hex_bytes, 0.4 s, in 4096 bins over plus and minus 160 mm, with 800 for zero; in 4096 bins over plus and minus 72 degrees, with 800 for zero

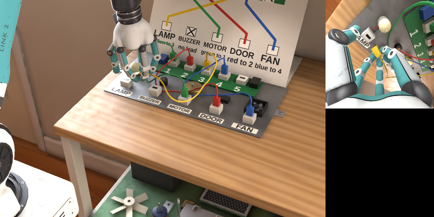R -86 705 1038, 9 99 -5, 88 -11 -47, 55, tips 0 -73 147, 14 -5 151, 10 13 147, -10 13 147, -14 -5 151. Base. Camera 1583, -3 62 78, 100 4 0

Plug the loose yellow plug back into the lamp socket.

8057FB91A800800800A77800800800800800800800800800800800800800800800800800800
